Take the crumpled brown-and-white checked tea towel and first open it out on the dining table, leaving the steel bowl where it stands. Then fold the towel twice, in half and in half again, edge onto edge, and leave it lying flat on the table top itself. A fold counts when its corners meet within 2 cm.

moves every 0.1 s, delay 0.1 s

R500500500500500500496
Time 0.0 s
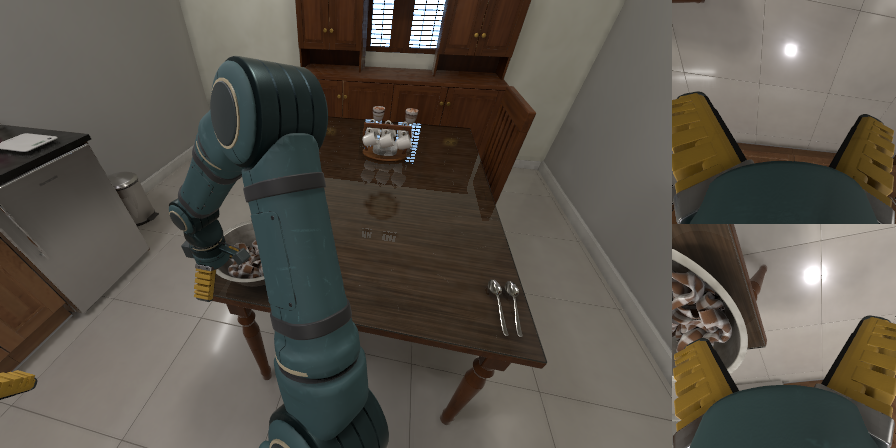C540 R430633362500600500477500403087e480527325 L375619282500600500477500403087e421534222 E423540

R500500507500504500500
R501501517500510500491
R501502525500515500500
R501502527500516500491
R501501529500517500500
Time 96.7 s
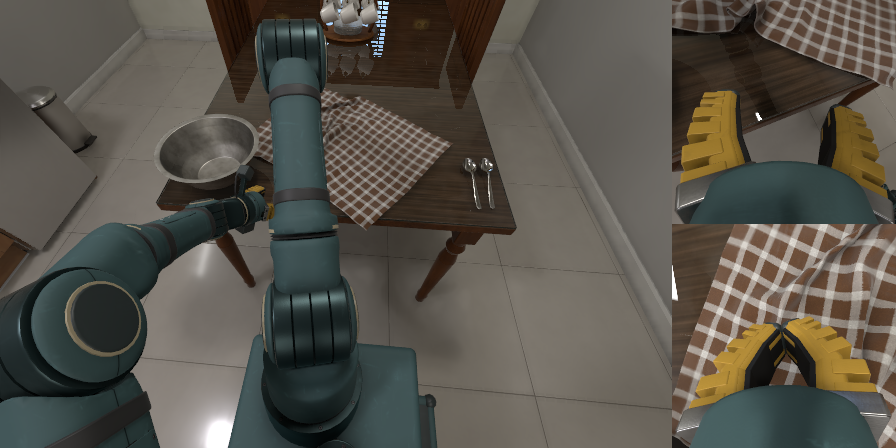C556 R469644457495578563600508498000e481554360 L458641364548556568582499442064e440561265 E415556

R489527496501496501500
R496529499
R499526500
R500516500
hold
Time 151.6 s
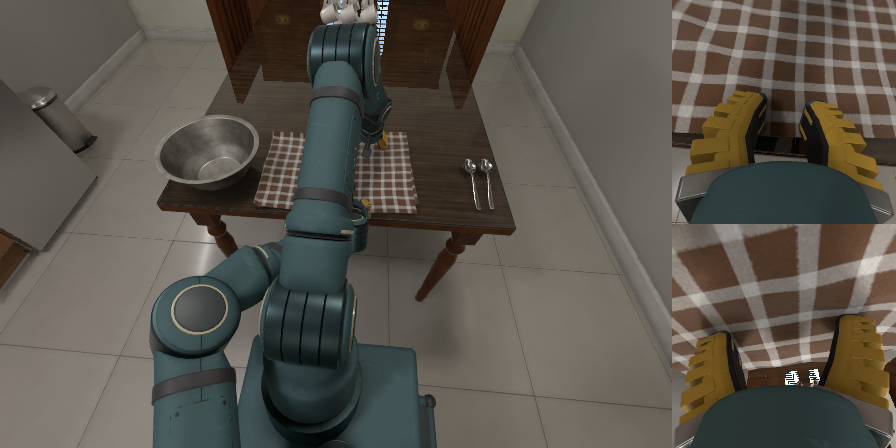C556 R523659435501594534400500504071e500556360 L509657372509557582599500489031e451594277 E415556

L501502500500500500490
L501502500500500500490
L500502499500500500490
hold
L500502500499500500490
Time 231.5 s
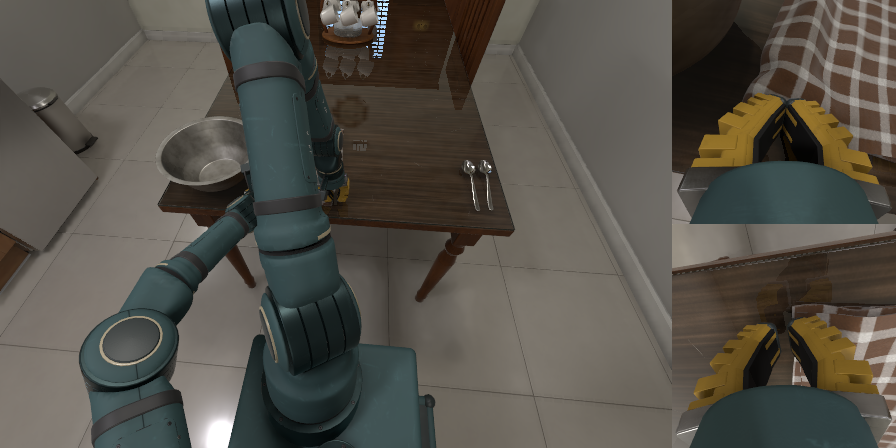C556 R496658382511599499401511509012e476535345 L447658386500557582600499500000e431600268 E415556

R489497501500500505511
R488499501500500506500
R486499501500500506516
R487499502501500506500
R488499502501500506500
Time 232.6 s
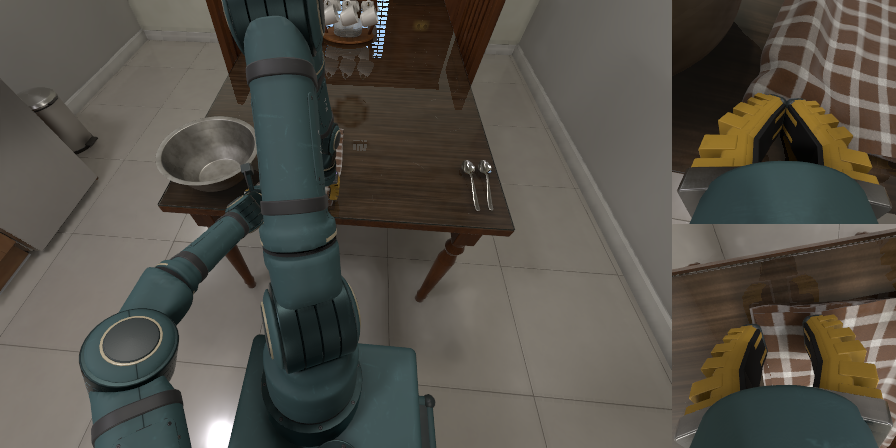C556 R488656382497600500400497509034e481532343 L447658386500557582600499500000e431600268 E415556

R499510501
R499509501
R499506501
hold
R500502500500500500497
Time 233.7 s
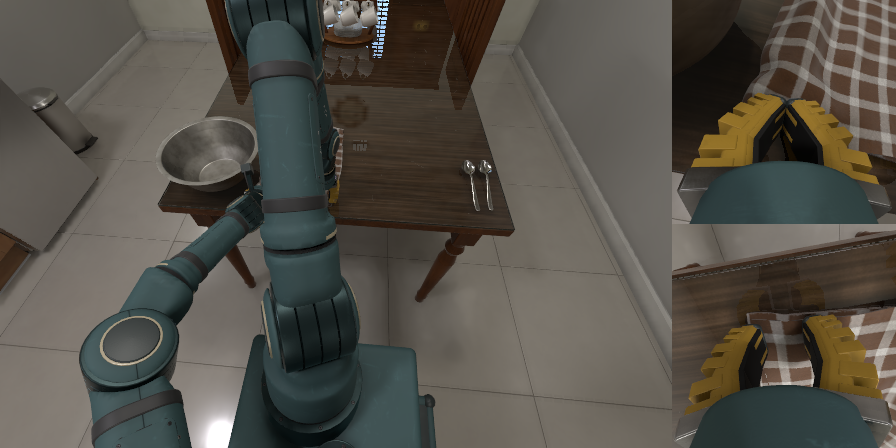C556 R487659382497600501400497509033e480535346 L447658386500557582600499500000e431600269 E415556

R496502501500500500493
R496502501500500500490
R496502501
R496502501500500500491
R496502501
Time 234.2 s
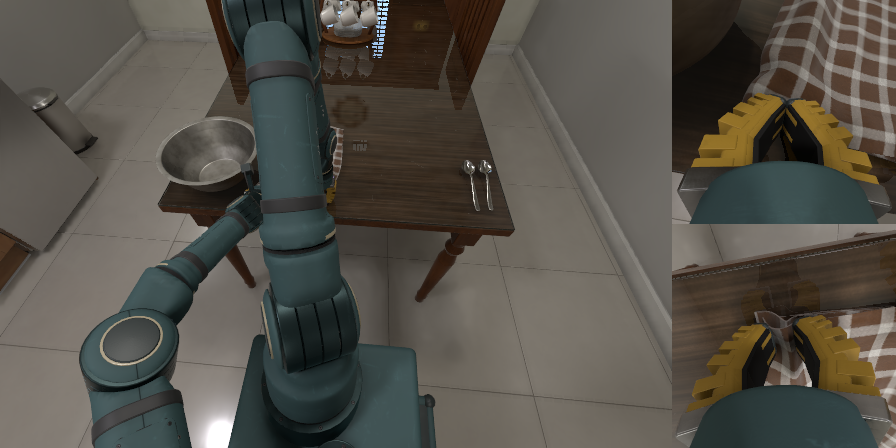C556 R486659383497600500400497509018e479535346 L447658386500557582600499500000e431600269 E415556

R497502500
R498502500
R498502500500499500497
R499502501500499500497
R499502501500500500494
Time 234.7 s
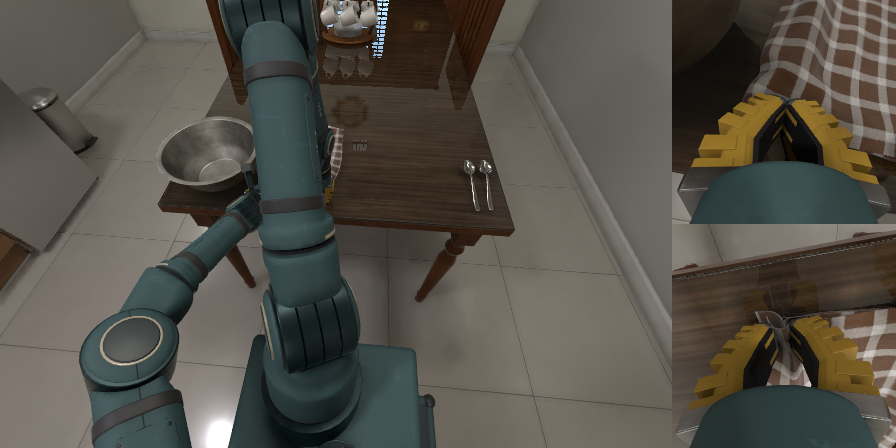C556 R484659383497600501400497509012e479535346 L447658386500557582600499500000e431600269 E415556

R499502501499500500494
hold
hold
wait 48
R499500500
R498498500
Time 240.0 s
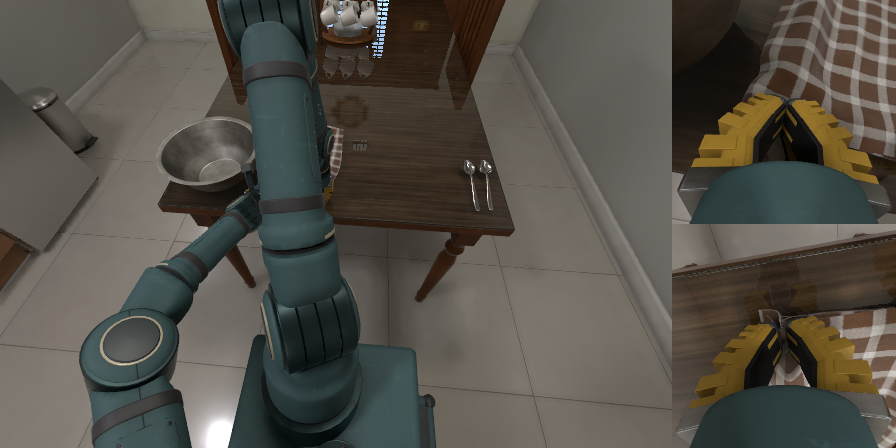C556 R484659383498600500400498509006e478535346 L447658386500557582600499500000e431600269 E415556

R497495500
R495491501
R493490501
R492491501
R494495501
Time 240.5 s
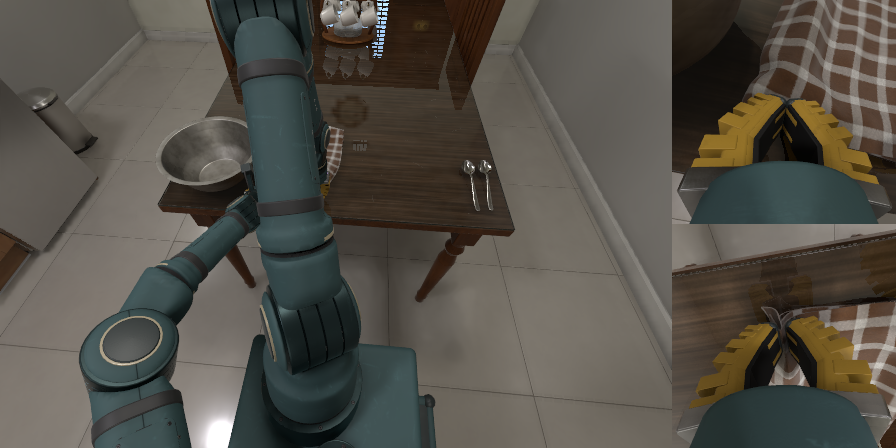C556 R481655383498600500400498509005e477532343 L447658386500557582600499500000e431600268 E415556

hold
R500500501
hold
R499499501
R496491504
R493483507
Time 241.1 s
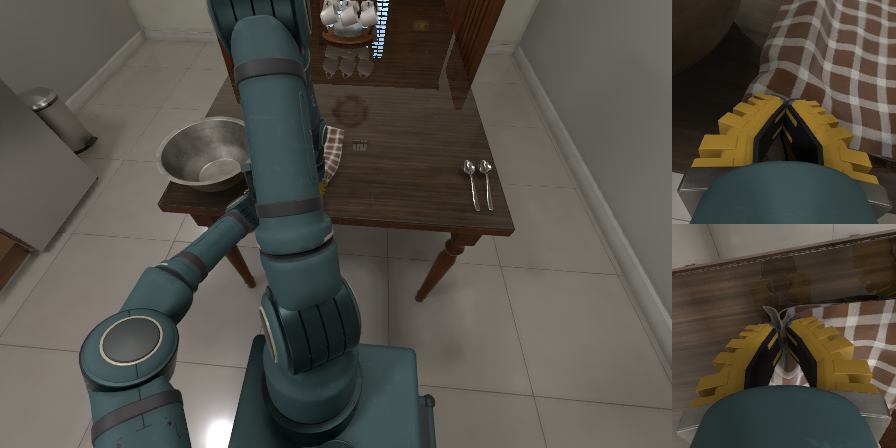C556 R480654383498600500400498509005e477531341 L447658386500557582600499500000e431600268 E415556

R491479508
R492481508
R495488506
hold
hold
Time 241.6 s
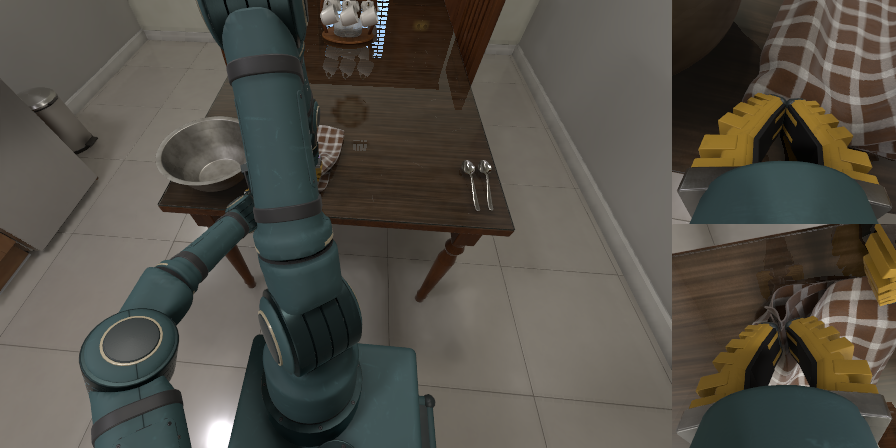C556 R477645386498600500400498509005e477527337 L447658386500557582600499500000e431600269 E415556

hold
hold
R505509497
R510517494
R512519494
R512518495
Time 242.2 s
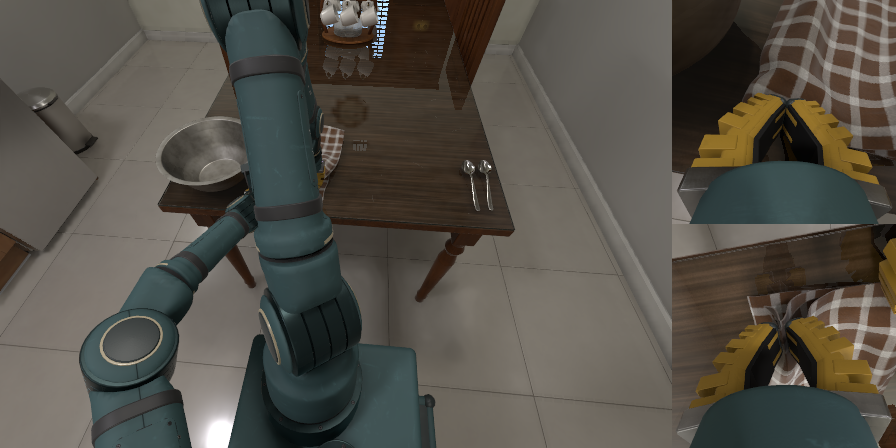C556 R480649385498600500400498509005e477529339 L447658386500557582600499500000e431600268 E415556

R511515496
R510513497
R506511498
R503510500
R500509500
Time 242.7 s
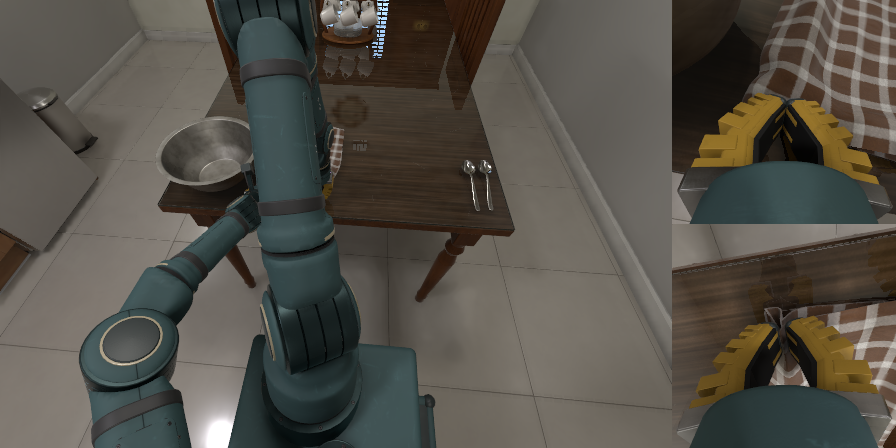C556 R484657383497600500400497509005e478533344 L447658386500557582600499500000e431600268 E415556

R499507501
R499504501
hold
hold
R500502500500500503500 L500499500
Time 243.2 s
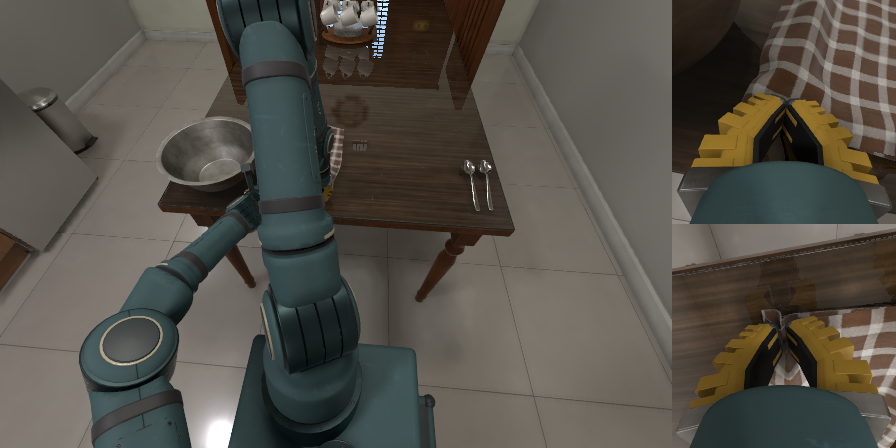C556 R484659383498600500400498509005e478535345 L447658386500557582600499500000e431600269 E415556

R500504500501500506500 L501491500
R501504500501500507500 L503485502e499491500
R501503500500500506490 L506483503
R500504500500500504500 L508491503
L512497504
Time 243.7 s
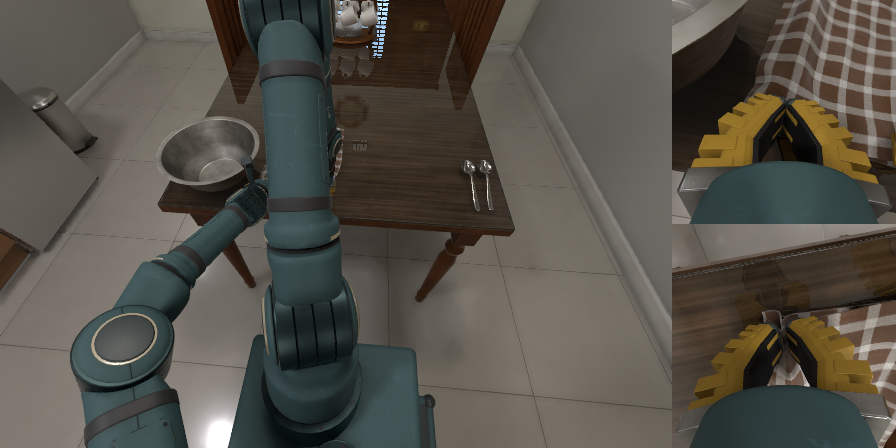C556 R485659383488599501401488509005e485535346 L449652387500558582600500500000e432596269 E415556

R497503500 L512504503
R495504500500500500524 L510508503
R493504500 L506512502
R492503500 L503512501
L501508500
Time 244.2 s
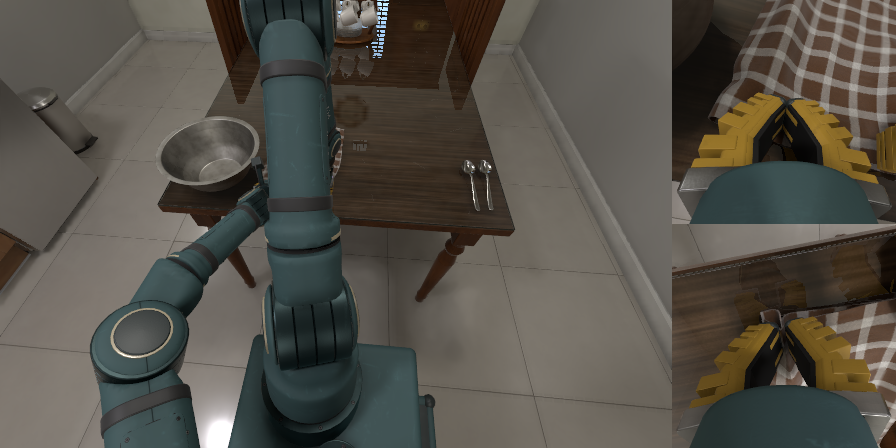C556 R482659383488599502401488509008e484534346 L453656388500558582600500500000e435599271 E415556

hold
R500503500
hold
L500500501
hold
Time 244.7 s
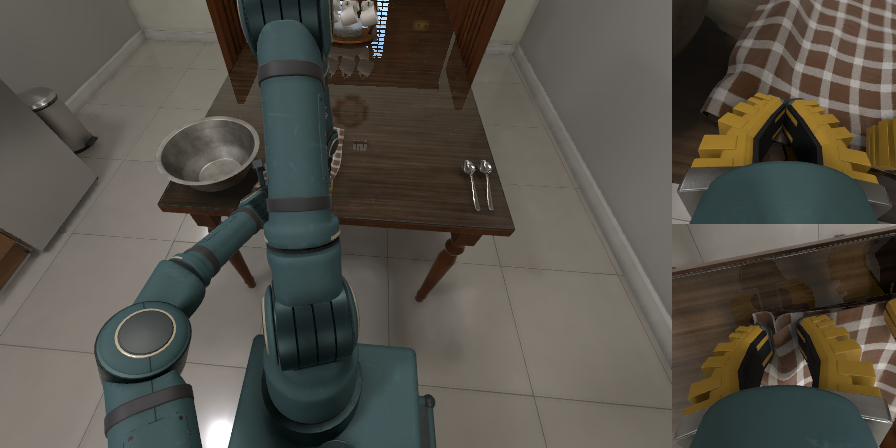C556 R482659383488599502401488509024e483535346 L454657388500558582600500500000e435600271 E415556

hold
hold
L500502500
L500504500
L500505500
hold
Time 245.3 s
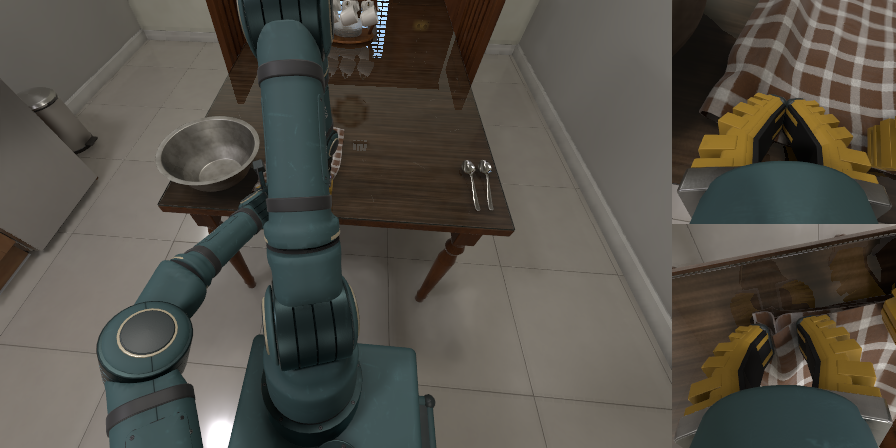C556 R482659383488599502401488509024e483535346 L454658388500557582600500500000e435600271 E415556

L499503500
hold
L497502501
L495502501
L493502501
L492502501
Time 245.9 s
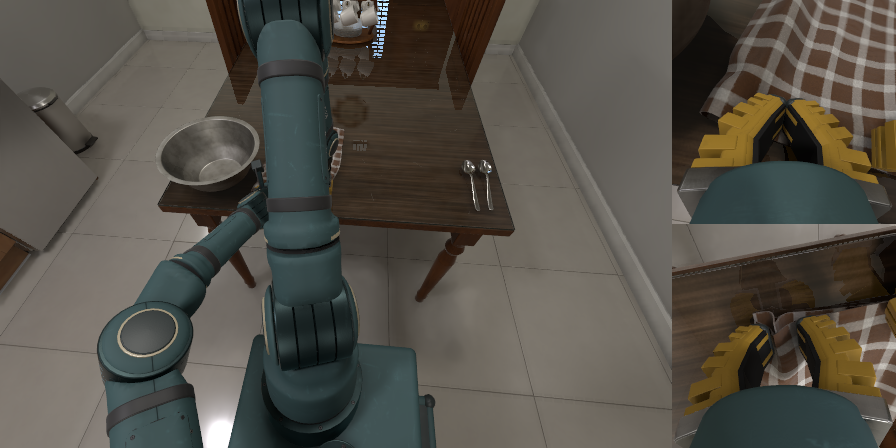C556 R482659383488599502401488509024e483535346 L453658388500557582600500500000e435600271 E415556

L491502501
L492502500
L492502500
L492501501
L493502501
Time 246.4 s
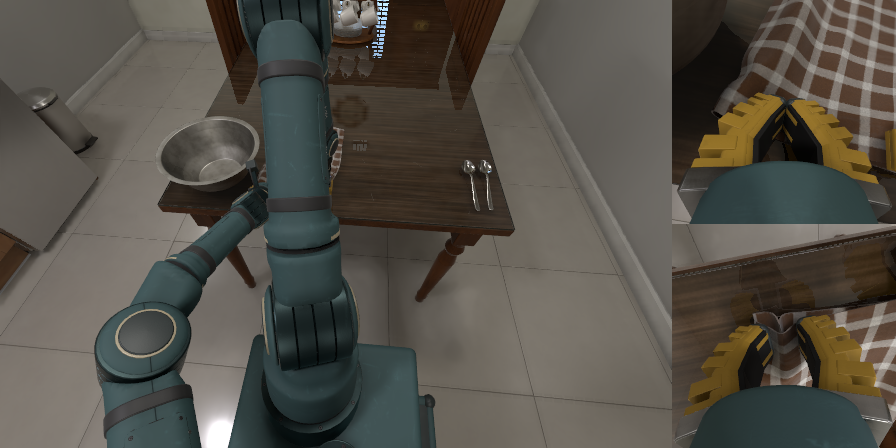C556 R482659383488599502401488509024e483535346 L449658388500557582600500500000e435600270 E415556

L495502501
L497502500
hold
hold
hold
L501502500
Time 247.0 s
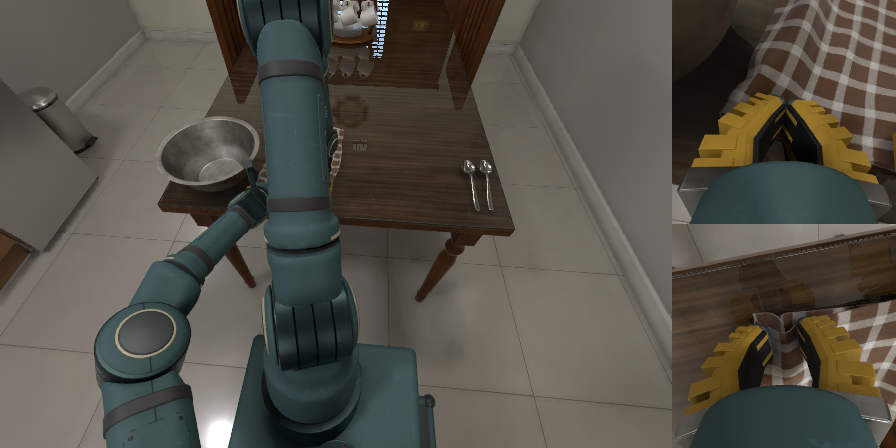C556 R482659383488599502401488509024e483535346 L448658388500557582600500500000e435600270 E415556

L504502500
L506502500
R500502500499500501500 L507501500
R501501500499500507500 L505495498
R502500500500500514500 L502488496
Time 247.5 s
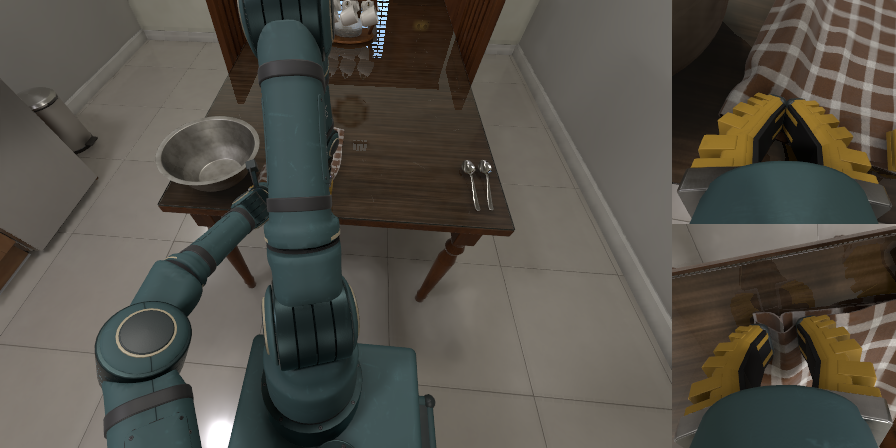C556 R482659383484599501402484509024e486535346 L450657388500558582600500500000e435599270 E415556

R503499499501500518500 L497482490
R504499499502500519500 L493480482
R504499500502500519500 L490483475e470486479
R504499500501500520500 L487487471e468488475
R504499500501500520500 L488492474e474491478
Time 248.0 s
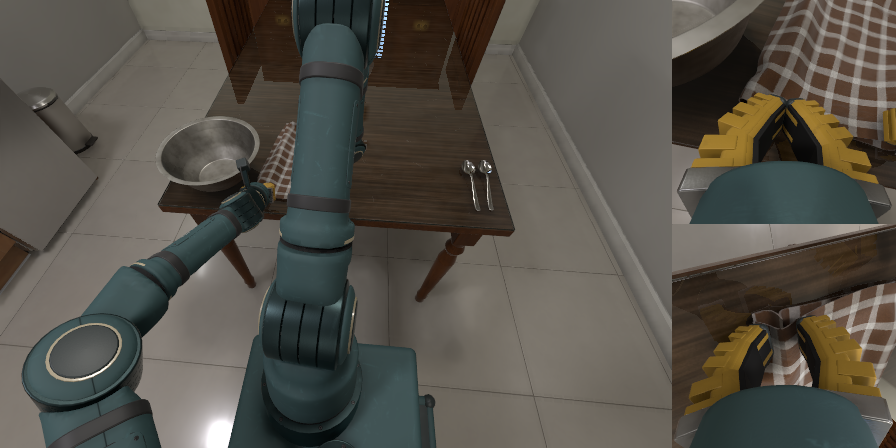C556 R484657383453588504412453508024e500537347 L446648377500557582600500500000e422591262 E415556

R504500500501500516500 L491496483e483496485
hold
L499501499
R500503500500500501500 L501502500
hold
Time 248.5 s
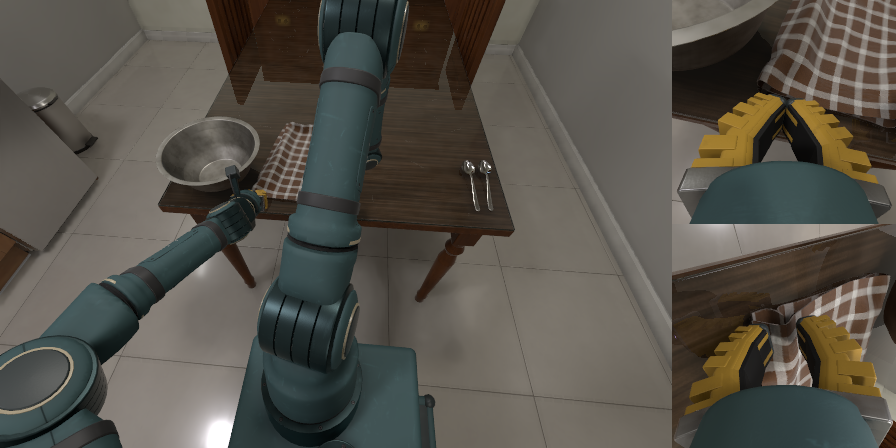C556 R485657383441581505420441507024e505540348 L444647373500557582600500500000e418590258 E415556

hold
R500500500
hold
hold
hold
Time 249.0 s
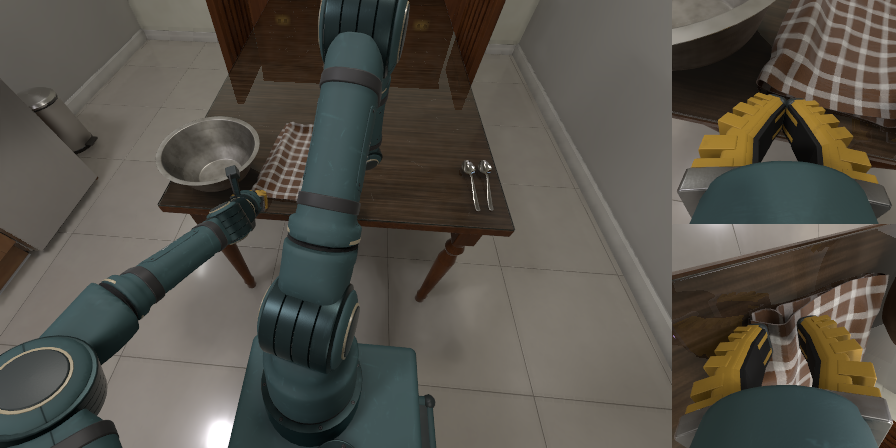C556 R485657383441580505420441507025e505540348 L444647373500558582600500500000e417590258 E415556

hold
R499503500500500493500
R498505500499500485500
R496505500498500482500
R496505500499500482500
R496505500502500483500
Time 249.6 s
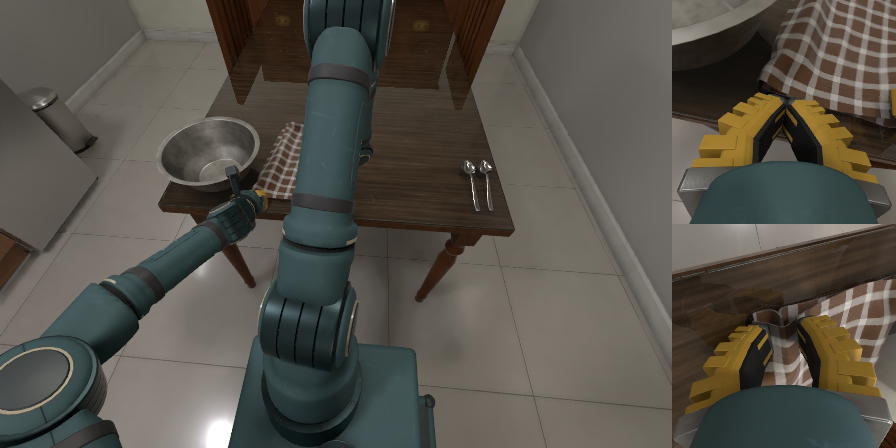C556 R484658383458590503410457508024e497536347 L444647373500558582600500500000e418590258 E415556

R496504499505499483500
R496504498508498485500
R497504498510498487500
R498504498510498491500
R498504498509498494500
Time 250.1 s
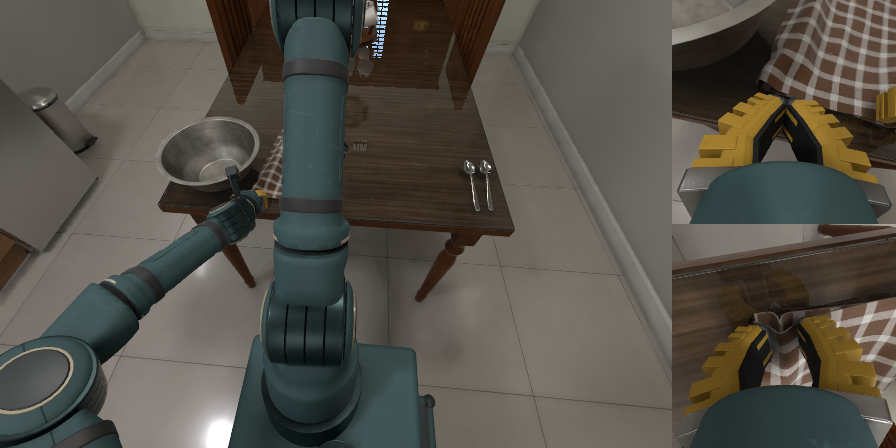C556 R482659383481597513402481503024e492533344 L444647373500558582600500500000e417590258 E415556

R499504498508498495500
R499504497508498496500
R499504497510498497500e542510501
R499503499510499498497e533510501
R498502501507499499500
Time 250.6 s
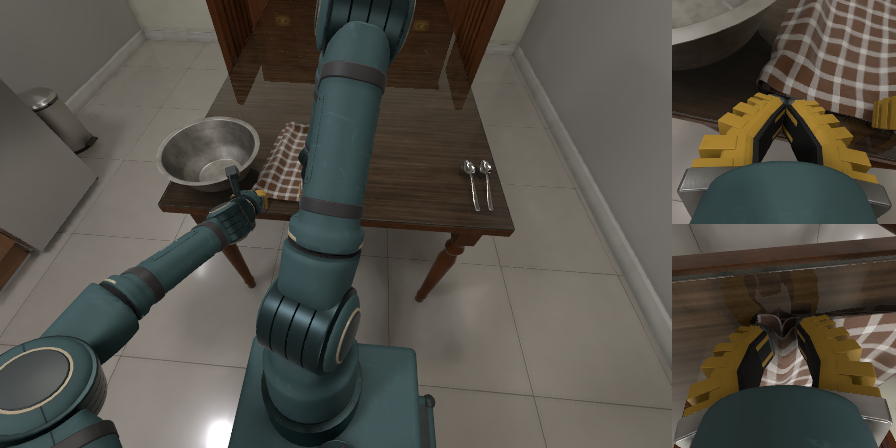C556 R482659381491595530400492496023e508535343 L444647373500557582600500500000e417590258 E415556

hold
hold
hold
hold
hold
R499504501500503498500
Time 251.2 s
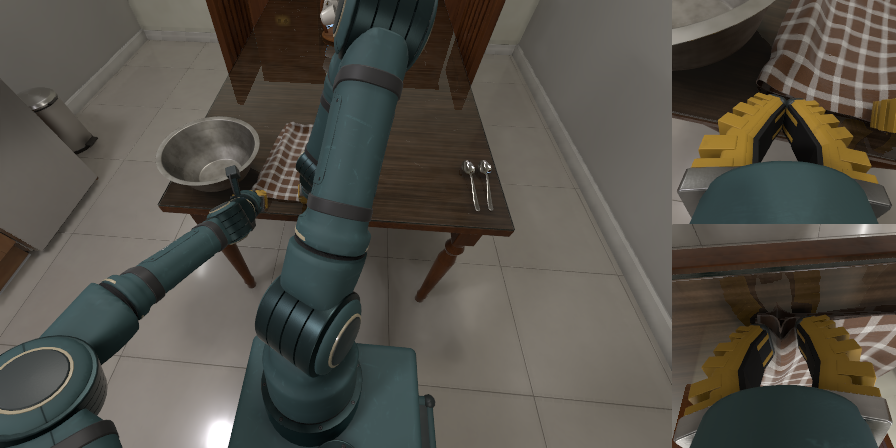C556 R482659381492594534400493495023e509535343 L444647373500558582600500500000e417590258 E415556

R499505501500506495500e480500506
R498506502500507493500e477501507
R498506502500505494500e484503507
R500506501499503497500
hold
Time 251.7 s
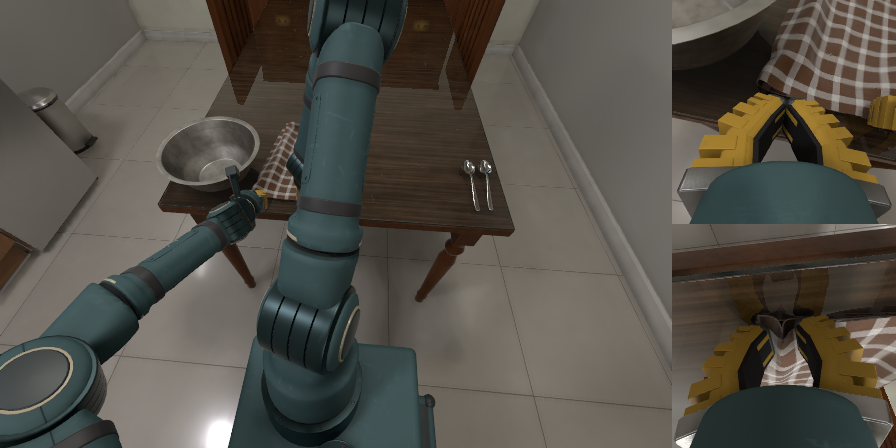C556 R481659382503594535400502504023e501534345 L444647373500557582600500500000e417590258 E415556

hold
hold
R499506501500500500503
R499505501500501500507
R498505501
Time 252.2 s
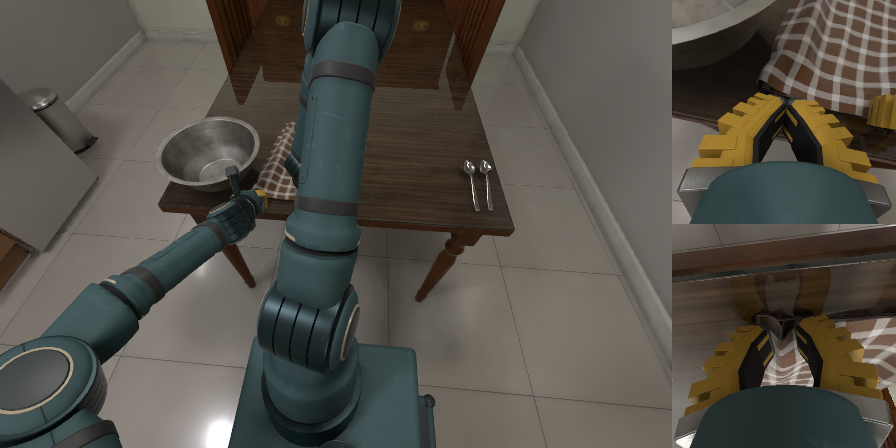C556 R481659382504594534400502505023e500534345 L444647373500557582600500500000e417590258 E415556

R497506501500501501511
R497505501
R497505500499501501503
R496505501
R496505501500501500503
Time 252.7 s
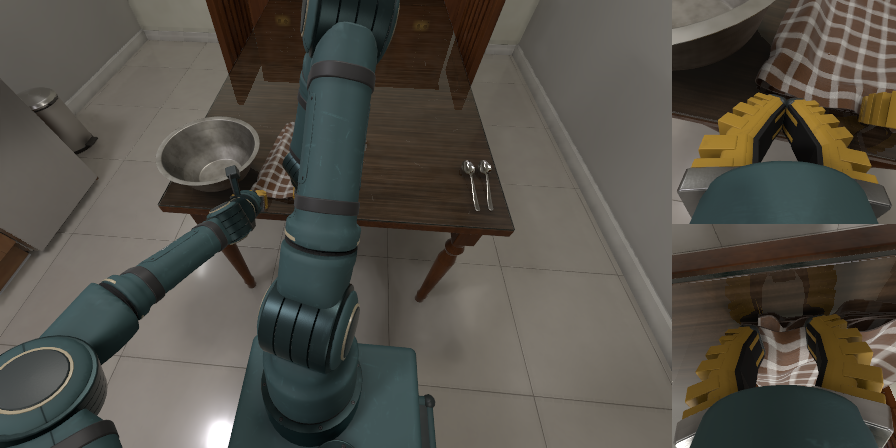C556 R480659382504594534400502506040e500534345 L444647373500557582600500500000e417590258 E415556

R496505501
R497505501500501501497
R497505501
R497505501
hold
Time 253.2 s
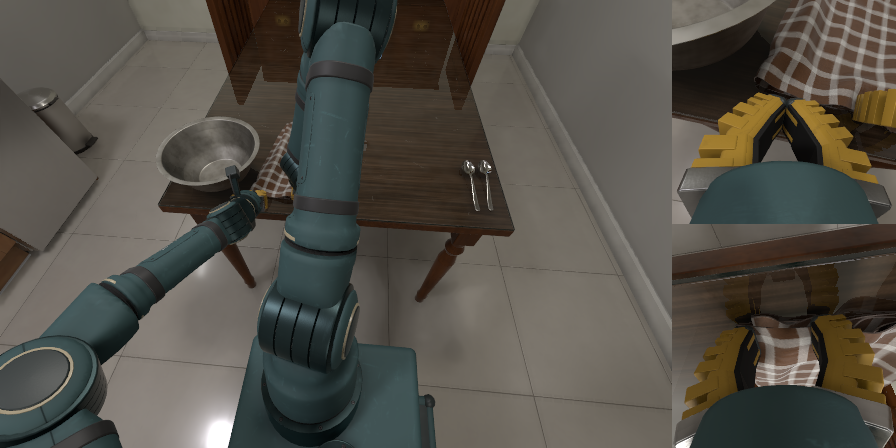C556 R479659382504594535400501507046e499535345 L443647373500557582600500500000e417590258 E415556

hold
hold
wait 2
R499499501504498506500
R498492501507496512500
R499490502503496515496e528496489
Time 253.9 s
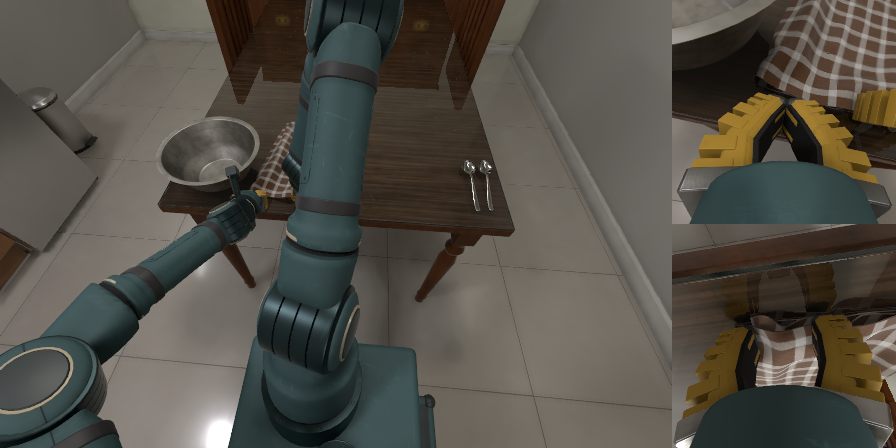C556 R479659382499593538400496505046e501534344 L444647373500558582600500500000e418590258 E415556

R498491502496496515490e522496490
R498494503491497512500
R499496504489498508500
R499498503492499504500
hold
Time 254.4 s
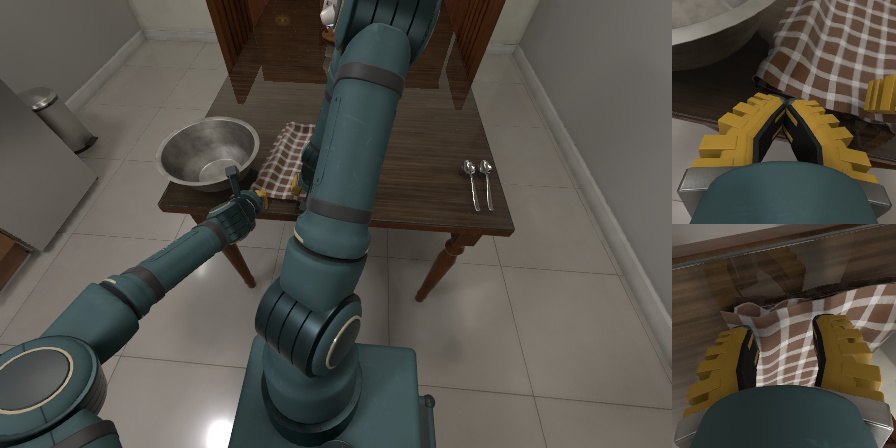C556 R478655384477594527403475502047e508532340 L444647373500558582600500500000e417590258 E415556

hold
R504497500501494498510
R507494500502488495527
R508493500502486493500
R509493500501486490537
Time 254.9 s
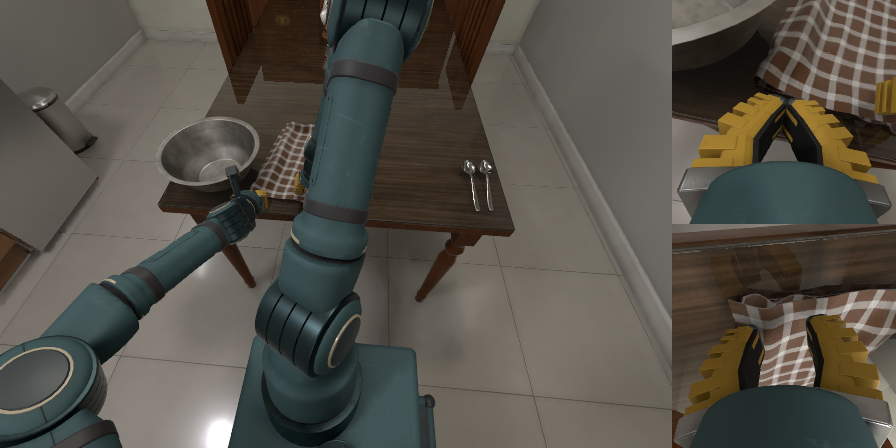C556 R480653383478594526402480491040e507531339 L444647373500558582600500500000e417590258 E415556

R509493500501486489500
R508492501501486488511
R510492500501485488500
R510493500501485490500
R510497499501485492500
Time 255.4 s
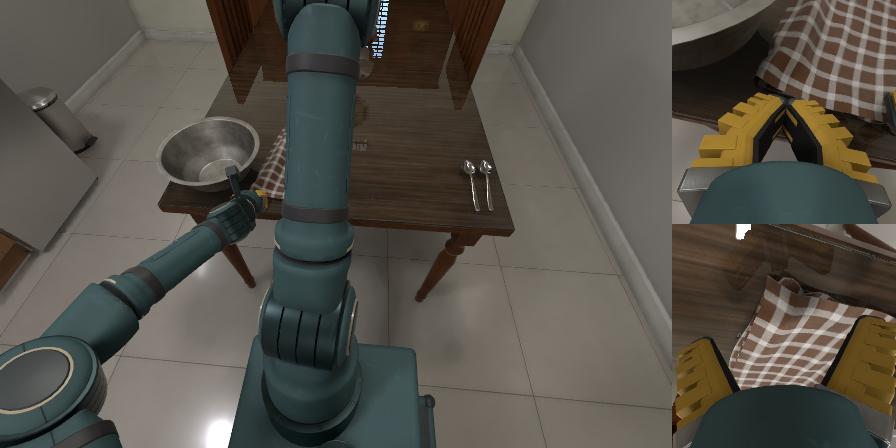C556 R485649383492597523407501462084e494526336 L444647373500558582600500500000e418590258 E415556

R510500499501485493500
R510502498500484495500
R510503497499484497500
R510504497499483499500
R509504497498483500500
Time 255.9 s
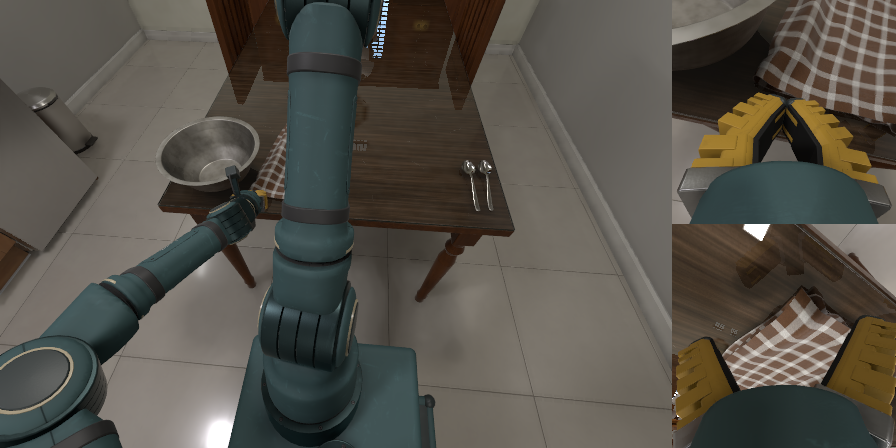C556 R490650382493598521423508436084e497526336 L444647373500558582600500500000e417590258 E415556

R509504498497483502500
R508504498496483504500
R508504498496483506500e525507502
R507503497498484508500e523508501
R506503497500485509500e518506501
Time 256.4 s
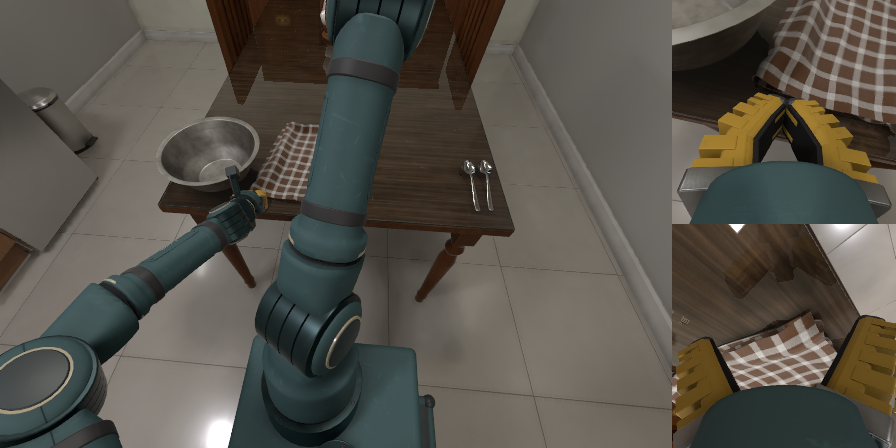C556 R494652381482598512444500417084e507529336 L444647373500558582600500500000e417590258 E415556

R507503498503487509500e512506501
R506503498506487510500e508505502
R507503498508488511500e508505503
R505501500507492508500e506504503
hold
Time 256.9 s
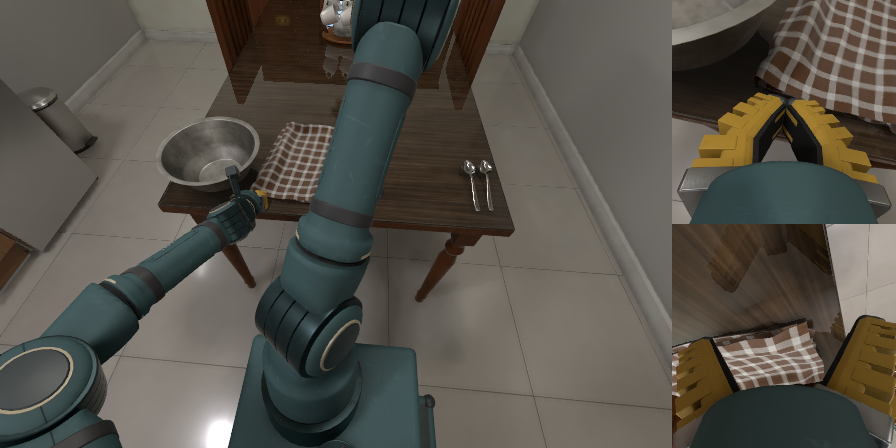C556 R498653380462591514464499407084e514532337 L444647373500558582600500500000e417590258 E415556

hold
R500500500500499500500
hold
R500501500500500500477
R495502507500499500500
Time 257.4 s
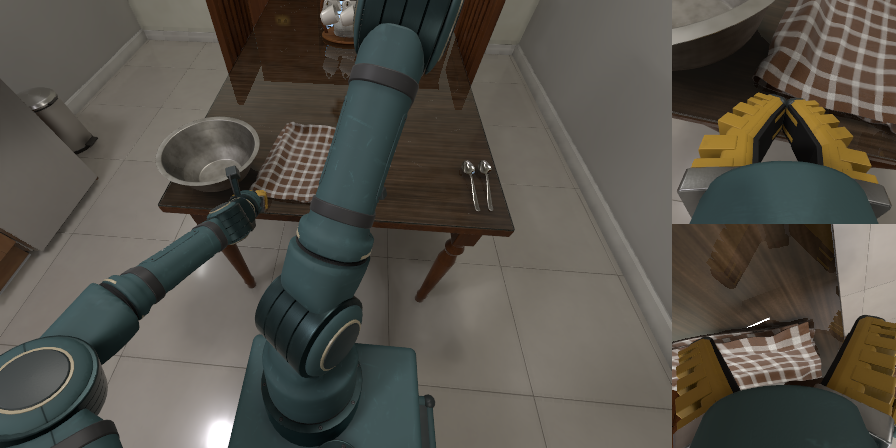C556 R498653380460591515466500406084e515532337 L444648373500558582600500500000e418590258 E415556

R489504516499498500500e491508512
R485506524499497500500e485511517
R484507525499496500500e484513518
R487507521e490512515
R491507515500498500500e496510511
